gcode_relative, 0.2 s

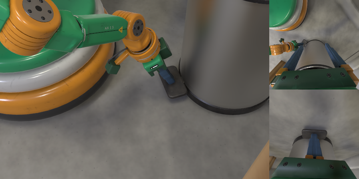R 349 104 49, 26 33 -91, -75 66 2, 0. L 259 234 330, 0 0 -100, 0 100 0, 80. Camera 563 -327 677, -35 46 -82, 83 56 -4

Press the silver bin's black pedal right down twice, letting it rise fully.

T1 G91 G1 X-0.8 Y-0.6 Z10.3 A0.0 B0.0 C0.0 S0.3
T2 G91 G1 X-0.1 Y-0.3 Z0.3
